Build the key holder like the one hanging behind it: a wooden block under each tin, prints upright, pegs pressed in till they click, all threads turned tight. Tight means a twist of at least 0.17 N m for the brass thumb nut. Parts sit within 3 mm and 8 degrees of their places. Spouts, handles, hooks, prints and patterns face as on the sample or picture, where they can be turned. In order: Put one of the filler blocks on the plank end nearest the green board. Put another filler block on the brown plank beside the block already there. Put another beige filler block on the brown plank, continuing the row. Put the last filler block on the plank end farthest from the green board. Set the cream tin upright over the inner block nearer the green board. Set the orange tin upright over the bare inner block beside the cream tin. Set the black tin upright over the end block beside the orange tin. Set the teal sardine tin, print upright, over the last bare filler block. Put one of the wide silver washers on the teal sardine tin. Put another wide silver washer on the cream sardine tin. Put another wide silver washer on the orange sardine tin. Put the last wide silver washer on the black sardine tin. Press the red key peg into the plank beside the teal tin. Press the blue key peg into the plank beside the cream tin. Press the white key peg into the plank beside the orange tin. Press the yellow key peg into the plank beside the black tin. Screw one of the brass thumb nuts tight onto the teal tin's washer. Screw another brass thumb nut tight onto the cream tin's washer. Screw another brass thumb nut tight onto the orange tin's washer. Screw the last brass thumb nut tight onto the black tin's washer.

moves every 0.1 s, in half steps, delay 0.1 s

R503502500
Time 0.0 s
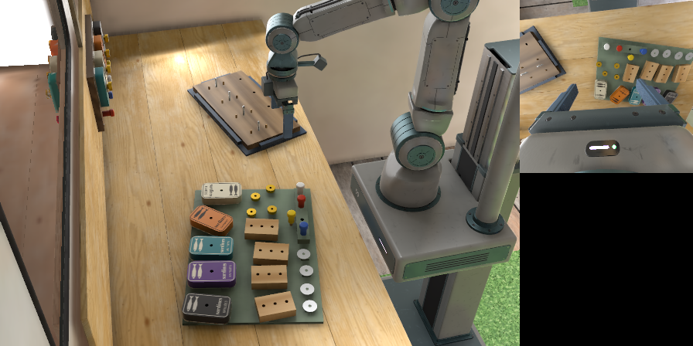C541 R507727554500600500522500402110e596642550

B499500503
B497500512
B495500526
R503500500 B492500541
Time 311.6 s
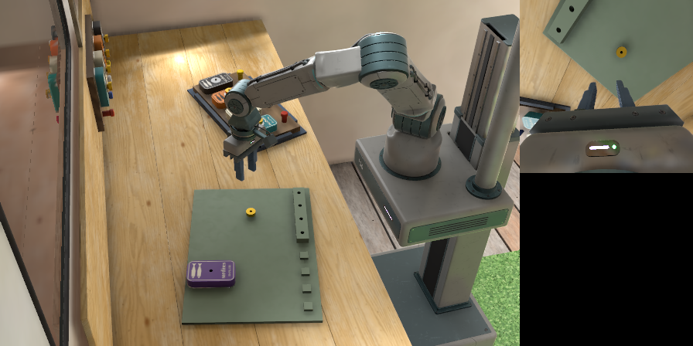C541 R487770549500600501444500417036e562667525

R510528434499470501500
R509530462500486500500
R505522487500496500500
R503510497
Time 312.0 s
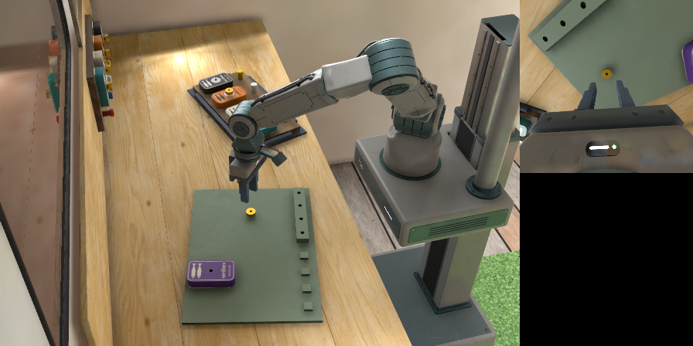C541 R488775540500600501457500410036e564669522

hold
hold
hold
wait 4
R504520502
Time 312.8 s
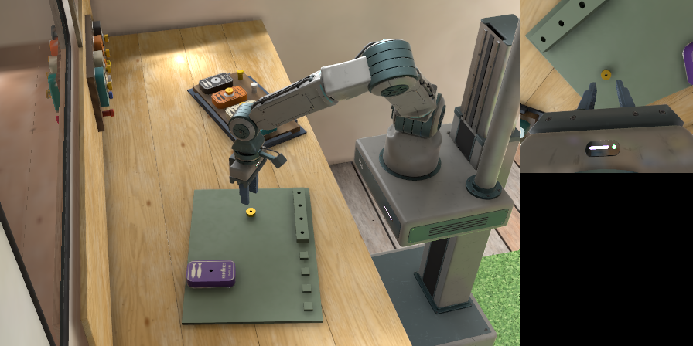C541 R488775540500600500457500410036e564669522

R504542502
R503562500
R501564501
R501552501
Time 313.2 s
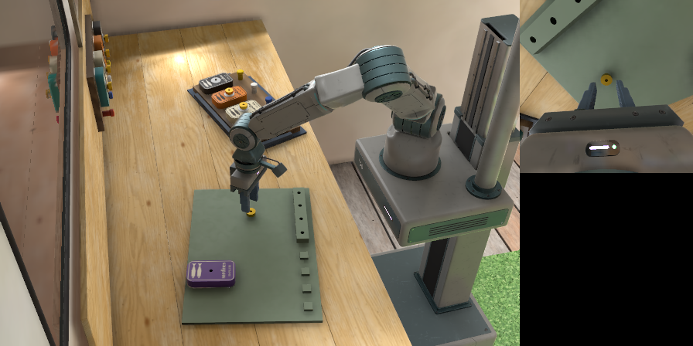C541 R488786540500600500457500410036e559673520

R503536500
R503518500
hold
hold
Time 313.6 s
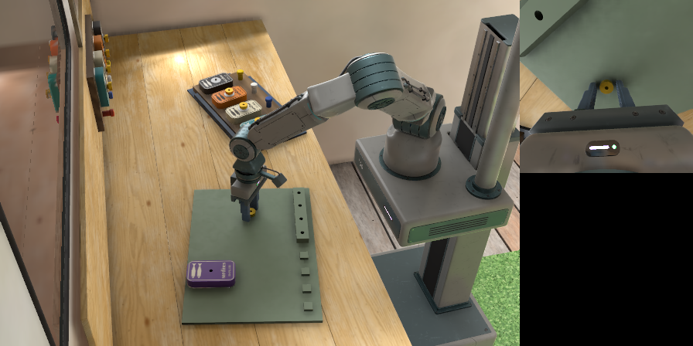C541 R488790540500600500457500410036e556675520

R503500500500500500496
hold
R503500500500500500496
hold
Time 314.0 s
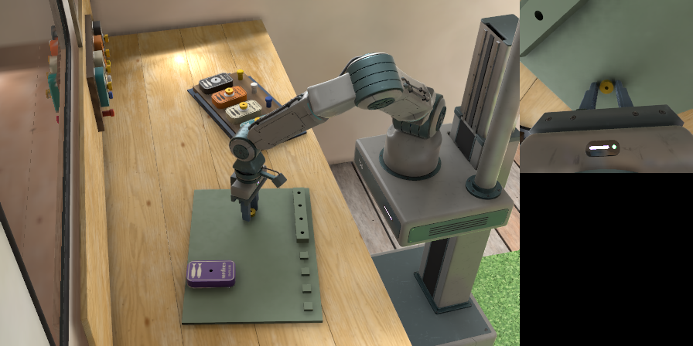C541 R488790540500600500457500410028e556675520

R501502501499500501496
R501502501
R501502501500500500496
hold
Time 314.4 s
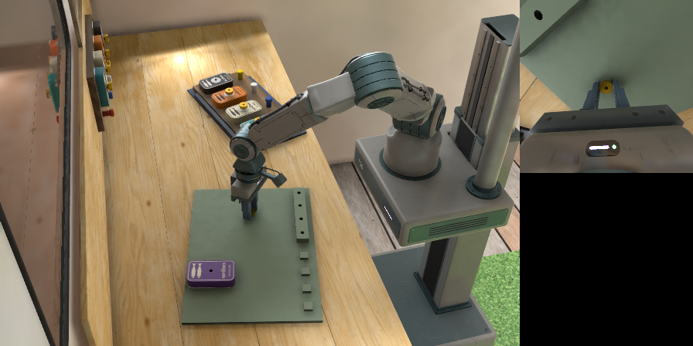C541 R488790540500600500457500410024e556675520

R503500500500500500496
hold
hold
R501480501500500500509e496508493
R503456503e509496498
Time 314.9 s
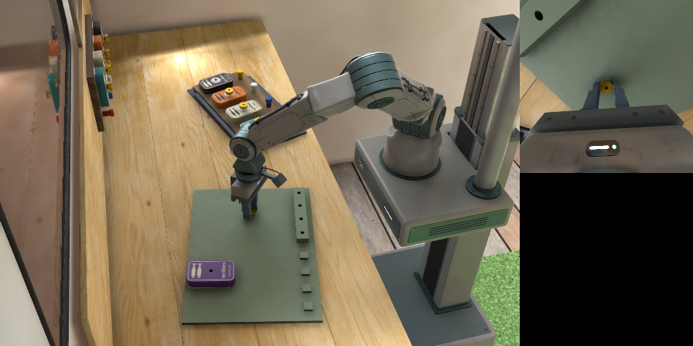C541 R488789540500600500457500410024e557674520

R501426510500498500500e517480509
R499410525500494500500e516470523
R492414553500480500500e498470540
R486434583500466500500e478476550
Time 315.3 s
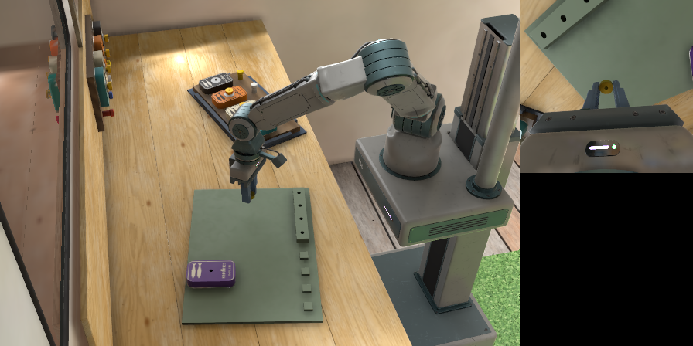C541 R487773545500600500462500407024e562667525

R481462601500458500500
R480480609501454501500
R480494612501450501500
R480498612500448503500e438506556
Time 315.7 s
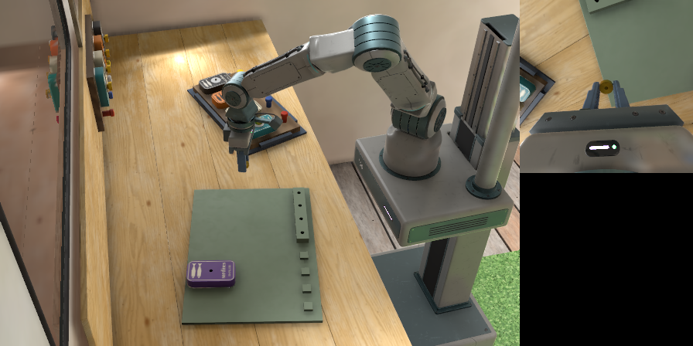C541 R483767566500600500494500400024e556662539

R480500612499446501500
R480500612500444500500
R480500612501442501500
R480500612501442501500
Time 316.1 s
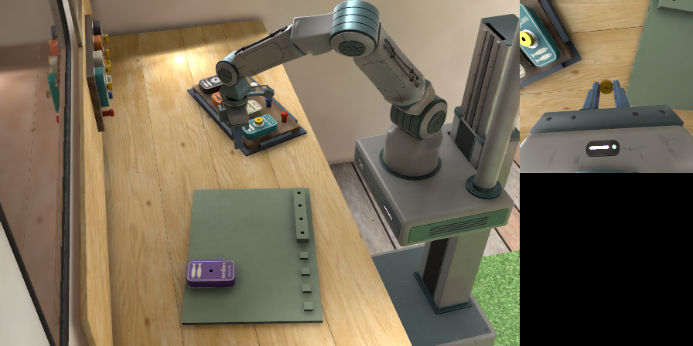C541 R478767589500600500532500405024e546662552

R479500611500440503500e444524564
R480500612501440501500
R480500612501440501500
R482500611501440501500
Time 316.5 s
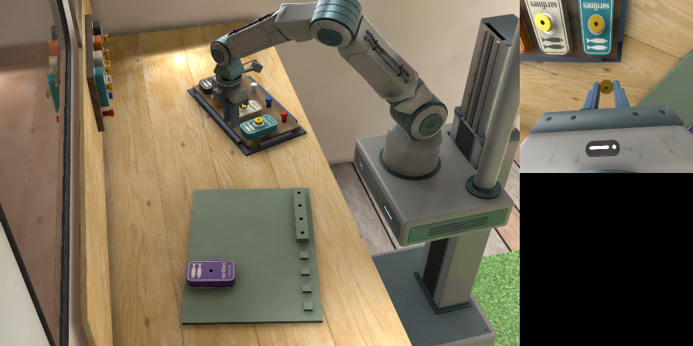C541 R473767612500600500568500427024e538664567

R480500612499440501500
R480500612500440500500e454540574
R480500612501442501500e455546573
R480500612501444501500e459548574
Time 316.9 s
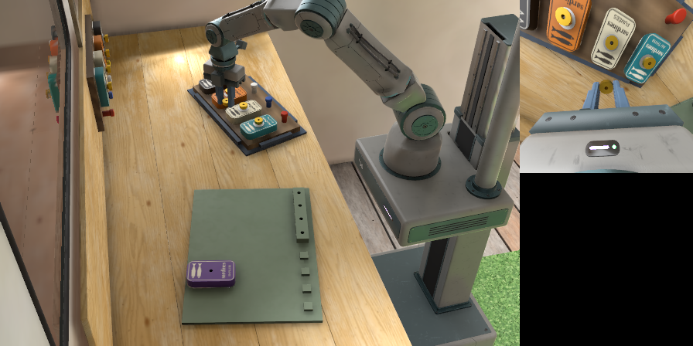C541 R469767634500600500592499461024e532669583

R480500612500446503500e463552582
R480500612500448503500
R482502611501450501500
R483500610501452501500
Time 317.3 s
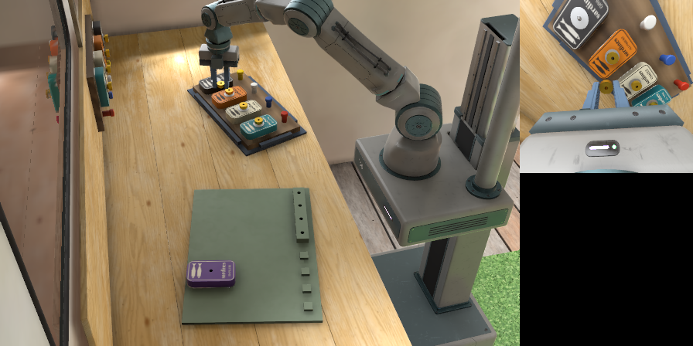C541 R464767657500600500600500497024e527678600

R482504605501458501500
R484506595501464501500
R489512572500476500500
R493514546500488500500
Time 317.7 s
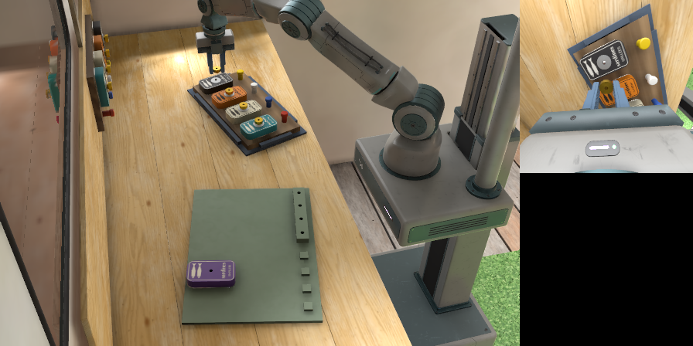C541 R460768677500600500597500523024e525690617

R498512521
hold
hold
hold
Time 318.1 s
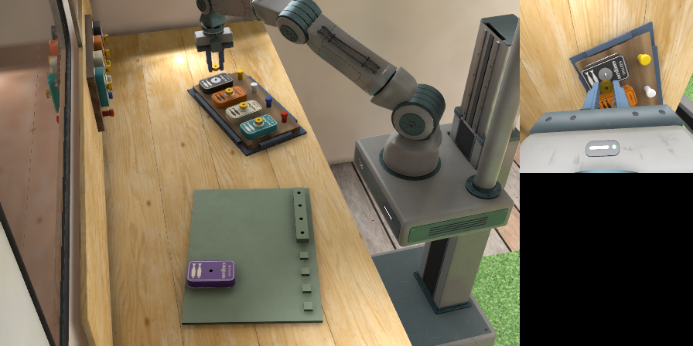C541 R460770679500600500597500524024e524693619

hold
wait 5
R503500497
hold
hold
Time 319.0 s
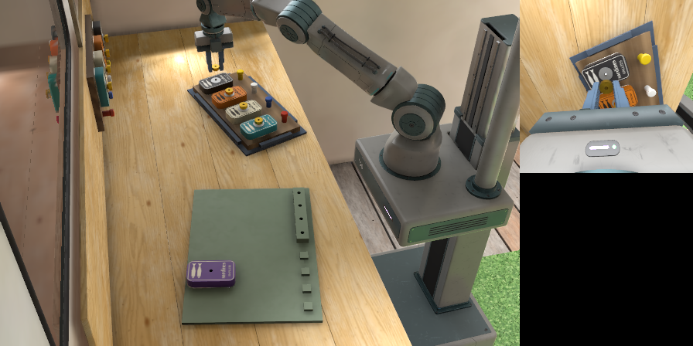C541 R460770679500600500597500524024e524693619

R504502499
R506504500500500500506
R501518504
R500534508
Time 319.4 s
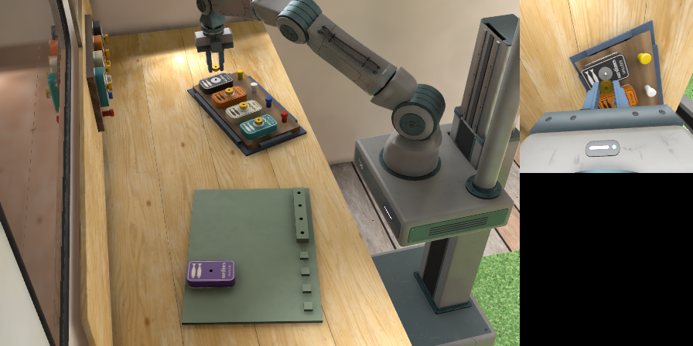C541 R460771679500600500597500524024e524694619

R500542508
R503536503
R503526500500500503500
R504520499
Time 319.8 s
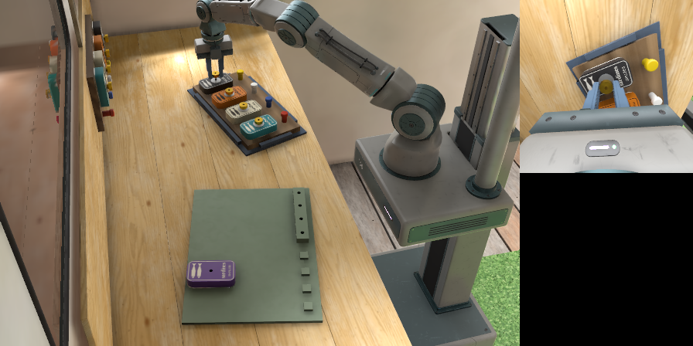C541 R459778680500600500597500524024e523697621

Re486522496
hold
hold
hold
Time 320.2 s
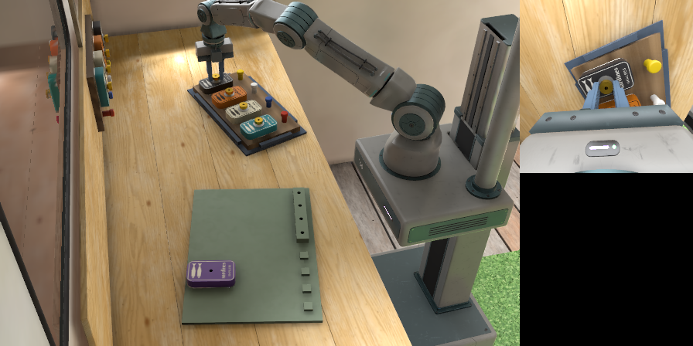C541 R459779680499600500597501524024e522698620

R503502500500534500500
R503502500500570500500
R503502500501600499500
R504502499499616499500
